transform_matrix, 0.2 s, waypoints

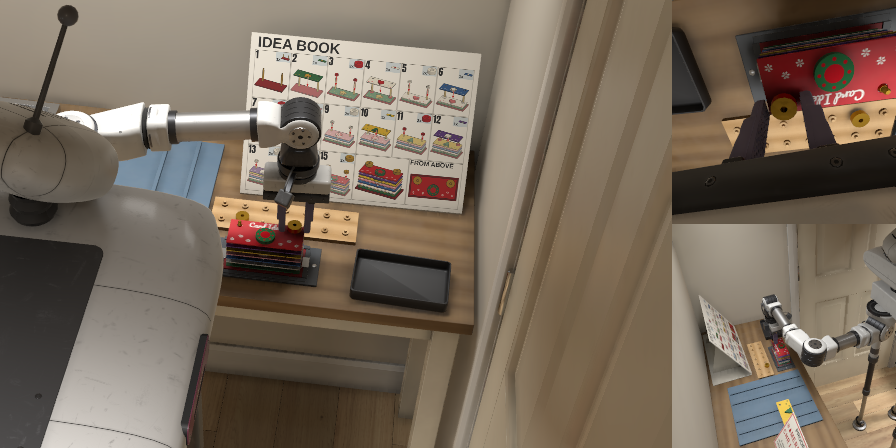R 658 -268 88, 0 0 -100, -6 100 0, 32. Base. Camera -738 -356 1434, 72 1 -69, 8 -99 7
matrix: -0.998 -0.064 0.000 0.658 -0.064 0.998 -0.003 -0.268 0.000 -0.003 -1.000 0.088; gripper: 0.032
base: 0.000 0.000 0.000

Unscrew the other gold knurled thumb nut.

matrix: -0.904 0.428 -0.001 0.658 0.428 0.904 -0.003 -0.268 0.000 -0.003 -1.000 0.089
